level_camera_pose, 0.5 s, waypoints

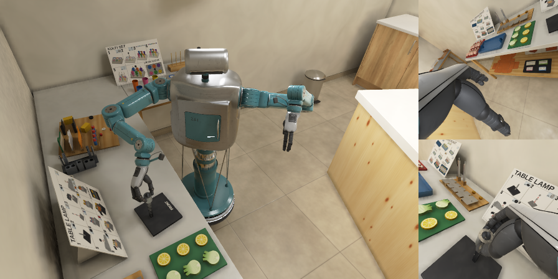R -242 963 723, 33 91 -24, -58 0 -81, 28, tips 15 24 124, 21 66 126, 4 66 125. L 377 827 954, 0 100 0, 15 0 99, 96, tips 15 12 123, 21 -106 124, 4 -106 125. Base. Camera 1129, 2 66 75, 100 -3 0
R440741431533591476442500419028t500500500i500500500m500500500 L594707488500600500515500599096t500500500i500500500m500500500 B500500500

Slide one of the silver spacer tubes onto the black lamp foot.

R440757431534591475442500419013t501510498i500492498m500497499 L594707489
